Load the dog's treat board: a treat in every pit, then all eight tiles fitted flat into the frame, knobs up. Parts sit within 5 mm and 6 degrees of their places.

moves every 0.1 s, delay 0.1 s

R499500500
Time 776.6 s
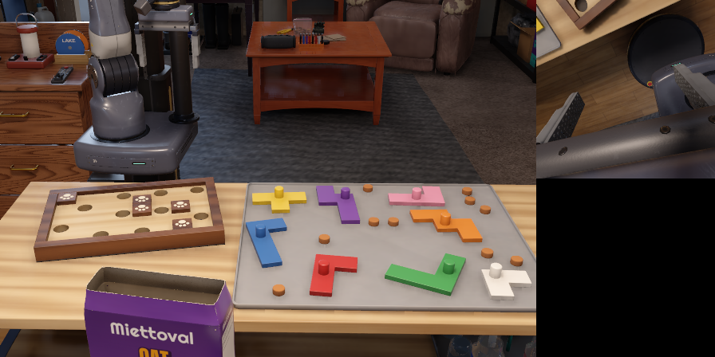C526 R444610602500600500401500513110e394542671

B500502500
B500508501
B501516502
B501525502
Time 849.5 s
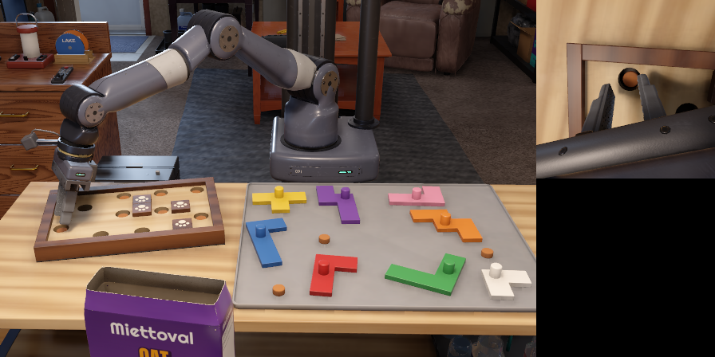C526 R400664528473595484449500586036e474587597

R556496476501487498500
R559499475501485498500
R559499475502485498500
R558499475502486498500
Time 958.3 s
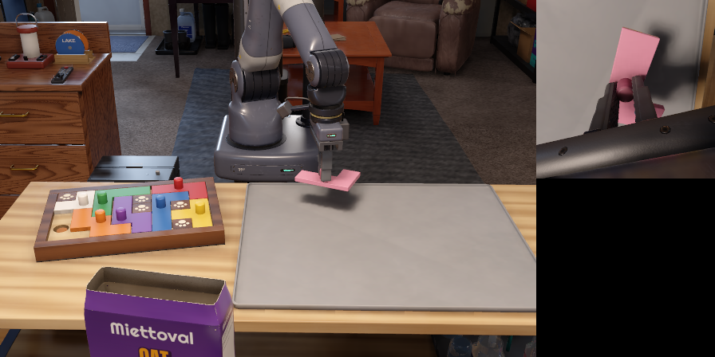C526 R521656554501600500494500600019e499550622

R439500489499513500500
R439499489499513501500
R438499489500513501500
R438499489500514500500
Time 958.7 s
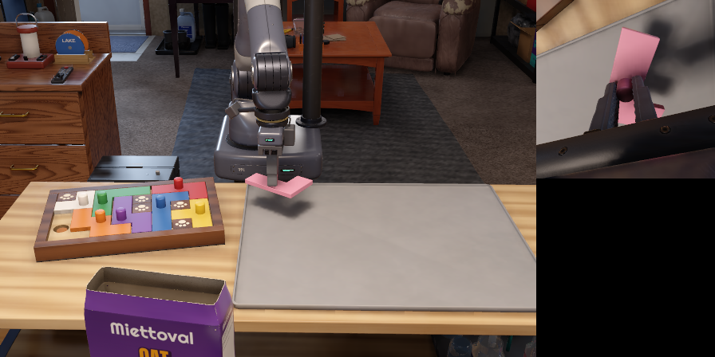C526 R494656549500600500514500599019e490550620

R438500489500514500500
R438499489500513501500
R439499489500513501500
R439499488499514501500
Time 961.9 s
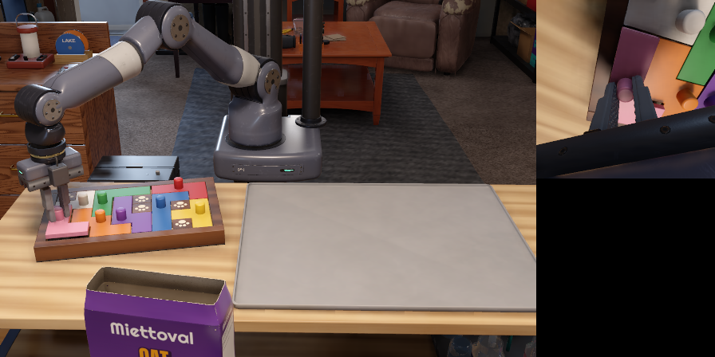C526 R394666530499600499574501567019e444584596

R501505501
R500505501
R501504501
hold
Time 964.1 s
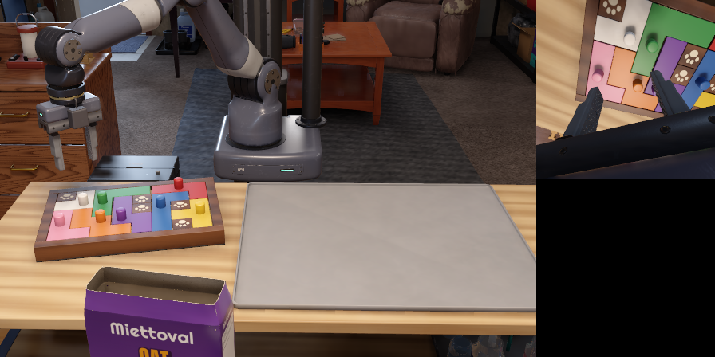C526 R404640545499600499574501567060e455562612

R503497505
hold
hold
R500499500
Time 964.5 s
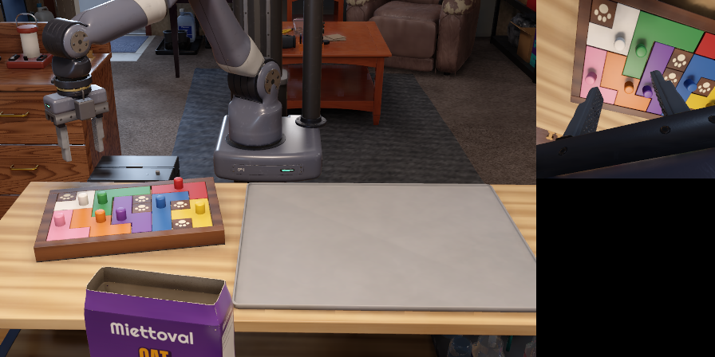C526 R406639547500600499574501567060e456561613

hold
hold
hold
hold
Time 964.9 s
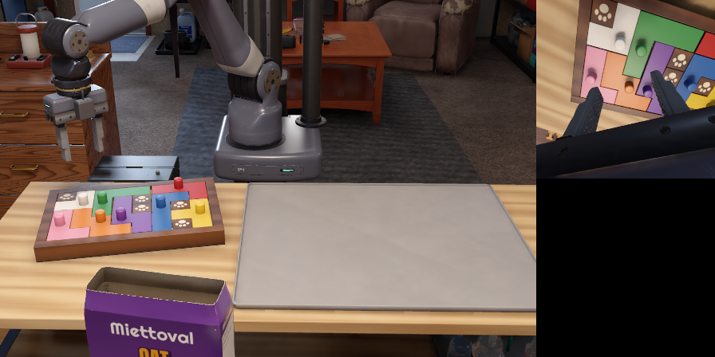C526 R405639546500600499574501567060e456561613

hold
hold
hold
hold
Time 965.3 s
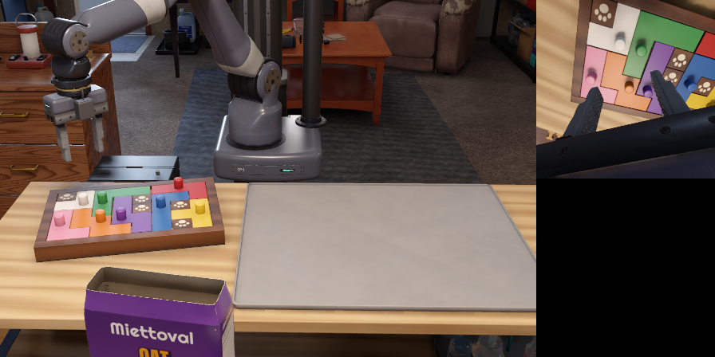C526 R405639546500600499574501567060e456561613

done
